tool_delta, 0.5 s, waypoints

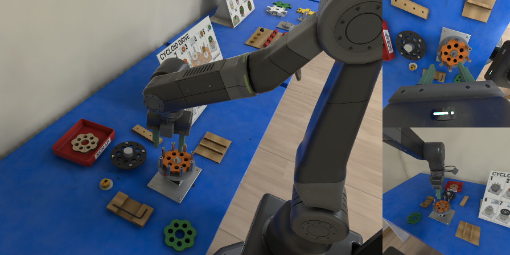R -12 574 519, 0 100 0, 99 0 -15, 57. Base. Camera 736, 6 69 72, 100 -9 0

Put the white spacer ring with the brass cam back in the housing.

R445343519500500534492 B500500500
